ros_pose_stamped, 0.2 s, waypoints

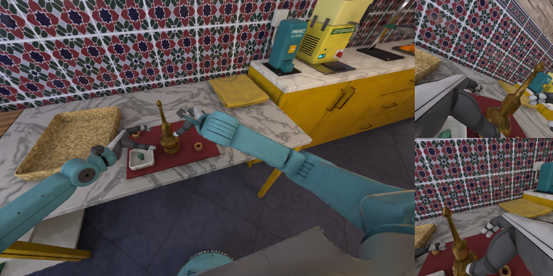R 548 -50 966, 39 63 -67, 85 -53 0, 72, tips 15 3 125, 21 90 126, 4 90 125. L 575 74 912, 9 -95 -31, -100 -9 0, 96, tips 15 10 124, 21 -102 125, 4 -105 126. Base. Camera 155 -23 1328, 63 -20 -75, -30 -95 0
right_pose: {position: {x: 0.5478, y: -0.0496, z: 0.9665}, orientation: {x: -0.799, y: -0.443, z: -0.356, w: 0.197}}
right_gripper: {position: 0.0719}
right_thumb: {thumb_x: 0.0147, thumb_y: 0.0034, thumb_z: 0.1246}
right_index: {index_x: 0.0214, index_y: 0.0902, index_z: 0.1258}
right_middle: {middle_x: 0.0041, middle_y: 0.0905, middle_z: 0.1254}
left_pose: {position: {x: 0.5747, y: 0.0742, z: 0.9123}, orientation: {x: 0.598, y: -0.545, z: 0.435, w: 0.395}}
left_gripper: {position: 0.0960}
left_thumb: {thumb_x: 0.0154, thumb_y: 0.0097, thumb_z: 0.1238}
left_index: {index_x: 0.0212, index_y: -0.1021, index_z: 0.1252}
left_middle: {middle_x: 0.0044, middle_y: -0.1045, middle_z: 0.1255}
base: {forward: 0.0000, left: 0.0000, turn_left: 0.000}

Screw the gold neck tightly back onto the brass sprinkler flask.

right_pose: {position: {x: 0.5339, y: -0.0725, z: 0.9818}, orientation: {x: -0.799, y: -0.443, z: -0.354, w: 0.198}}
right_gripper: {position: 0.0787}
right_thumb: {thumb_x: 0.0147, thumb_y: -0.0012, thumb_z: 0.1245}
right_index: {index_x: 0.0214, index_y: 0.0948, index_z: 0.1258}
right_middle: {middle_x: 0.0041, middle_y: 0.0949, middle_z: 0.1254}
left_pose: {position: {x: 0.5724, y: 0.0987, z: 0.9332}, orientation: {x: 0.597, y: -0.545, z: 0.435, w: 0.397}}
left_gripper: {position: 0.0908}
left_thumb: {thumb_x: 0.0154, thumb_y: 0.0058, thumb_z: 0.1243}
left_index: {index_x: 0.0214, index_y: -0.0979, index_z: 0.1251}
left_middle: {middle_x: 0.0044, middle_y: -0.1001, middle_z: 0.1255}
base: {forward: -0.0001, left: 0.0001, turn_left: 0.000}
